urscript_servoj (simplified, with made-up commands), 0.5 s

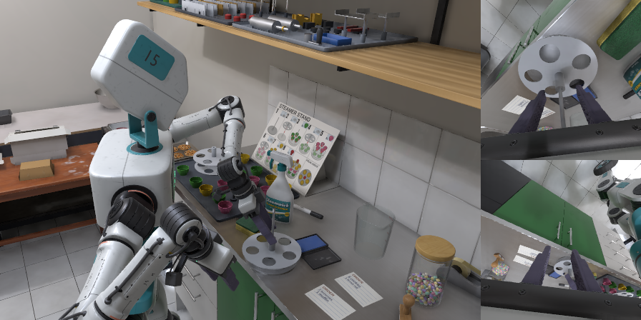R joints 134 114 -88 131 120 -105 -17, 264 -369 212, 34 37 -87, -73 68 1, 44. L joints 110 8 -103 113 72 -76 99, 443 -46 97, 51 -9 -86, 18 98 0, 65. Torso joints 386. Base. Camera 197 -1117 878, 12 89 -43, 99 -12 2
right: servoj([2.3405, 1.9902, -1.5319, 2.2863, 2.0899, -1.8331, -0.2970])
right: rq_move(168)
left: servoj([1.9152, 0.1389, -1.8041, 1.9660, 1.2626, -1.3241, 1.7258])
left: rq_move(126)
set_torso([0.386])
set_base([0.000, 0.000, 0.0000])

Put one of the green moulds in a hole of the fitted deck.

right: servoj([2.3402, 1.9927, -1.5330, 2.2875, 2.0886, -1.8325, -0.2988])
left: servoj([1.9990, 0.4278, -1.7217, 2.2179, 1.4358, -1.3838, 1.6474])
